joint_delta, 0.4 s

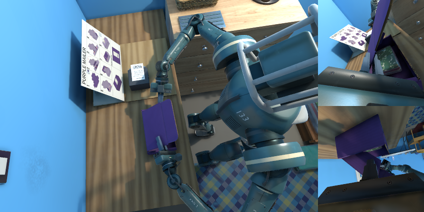R joints 30 68 -51 119 -70 37 -57, 395 -139 896, 22 84 -50, -97 25 0, 0. L joints 52 55 -79 109 -26 24 -146, 424 44 921, 18 -97 -19, -67 2 -74, 9. Torso joints 378. Base. Camera 407 212 1822, -1 -35 -94, -99 15 -5

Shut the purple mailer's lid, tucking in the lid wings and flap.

R609546515541441607676500 L497499501497501503498492
